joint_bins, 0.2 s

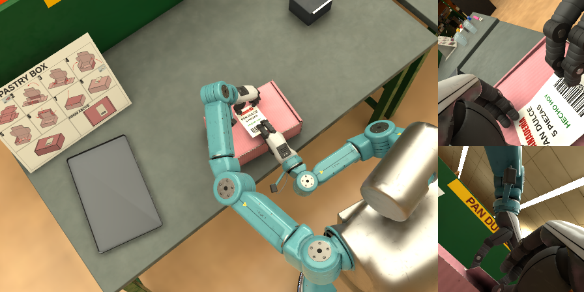R joints 65 -8 -91 86 -46 -94 86, 553 127 112, 87 -1 -50, 50 2 87, 17, tips 16 30 125, 21 62 125, 5 62 126. L joints 87 19 -53 52 88 -81 -60, 658 124 100, 7 0 -100, -10 99 -1, 37, tips 16 -21 125, 21 -73 126, 4 -74 126. Torso joints 195. Base. Camera -14 500 1527, 38 -15 -91, -49 -87 -6

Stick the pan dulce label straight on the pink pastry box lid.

128 142 129 150 131 130 123 43 128 129 128 128 128 128 128 128 128 128 127 128 127 128 128 128 101 128 128 128 128 128 128 128 128 128 128 128 128 128
